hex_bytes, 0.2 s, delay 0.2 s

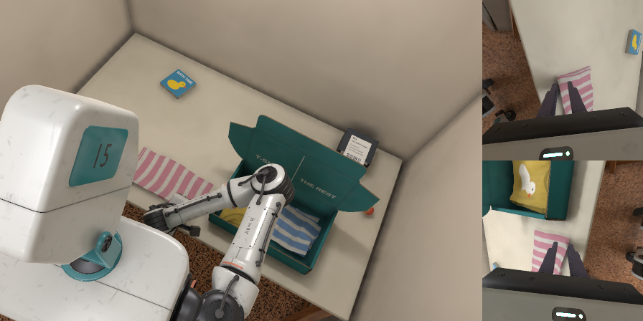R -48 1135 412, 24 87 43, -42 49 -76, 26. L -259 1134 529, 24 87 43, 42 -49 76, 26. Base. Camera 1179, 9 88 47, 99 -11 0

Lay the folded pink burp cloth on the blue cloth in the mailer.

8058087F37DE8007FDCB67FA7FB7FA800800800CB6800800800
